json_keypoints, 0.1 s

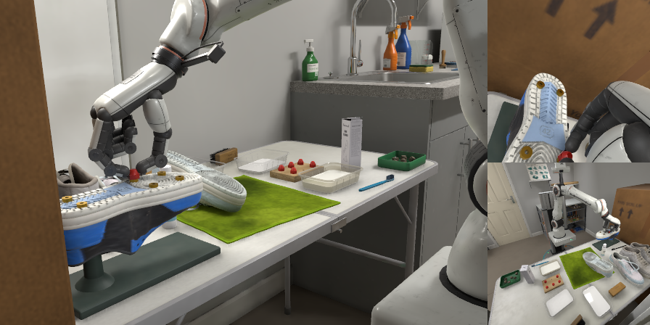R 555 326 857, 1 3 -100, 34 94 3, 1, tips 25 50 155, 26 82 157, 9 62 96, -14 59 86, -30 58 77. Base. Camera -112 767 1072, 66 -71 -24, -74 -67 -3
{"arm": {"points": [554.8, 322.4, 976.8, 551.9, 316.0, 856.6, 559.1, 335.5, 857.2], "thumb": [24.6, 49.9, 154.5], "index": [25.6, 81.8, 157.0], "middle": [9.3, 62.3, 95.6], "ring": [-13.8, 58.7, 85.5], "little": [-30.4, 57.5, 77.3]}, "base": [0.0, 0.0, 0.000]}

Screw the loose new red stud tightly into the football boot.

{"arm": {"points": [553.2, 321.0, 975.8, 549.1, 315.6, 855.6, 560.0, 332.3, 856.1], "thumb": [25.6, 58.9, 150.5], "index": [27.6, 71.8, 152.1], "middle": [9.3, 62.9, 94.4], "ring": [-14.8, 59.7, 83.5], "little": [-30.0, 57.8, 76.2]}, "base": [0.1, -0.2, 0.000]}
